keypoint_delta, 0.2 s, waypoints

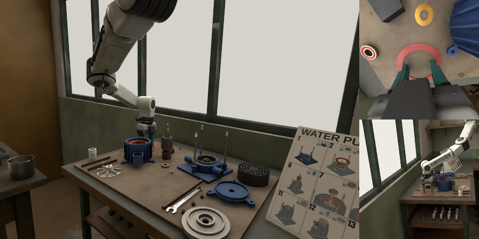R -161 351 1018, 0 100 0, -60 0 -80, 56. Base. Camera 378, 1 20 98, 100 -4 0

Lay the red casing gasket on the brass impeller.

R500503500507500509493500491 B500500500
